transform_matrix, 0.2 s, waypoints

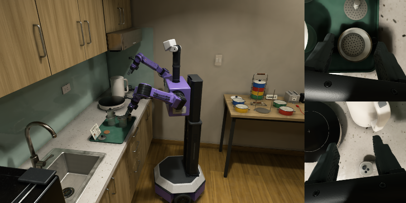R 461 -495 1133, 53 -22 -82, -38 -92 0, 55. L 467 -13 898, 46 -18 -87, -38 -92 -1, 66. Base. Camera 325 1631 1705, -4 -92 -39, -100 5 -2
right matrix: 0.755 -0.383 0.532 0.461 -0.312 -0.924 -0.222 -0.495 0.577 0.001 -0.817 1.133; gripper: 0.055
left matrix: 0.803 -0.381 0.458 0.467 -0.334 -0.925 -0.183 -0.013 0.493 -0.005 -0.870 0.898; gripper: 0.066
base: 0.000 0.000 0.000

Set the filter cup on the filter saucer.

right matrix: 0.758 -0.382 0.529 0.461 -0.312 -0.924 -0.220 -0.495 0.573 0.001 -0.820 1.133
left matrix: 0.802 -0.381 0.460 0.472 -0.333 -0.925 -0.185 -0.015 0.496 -0.004 -0.868 0.886
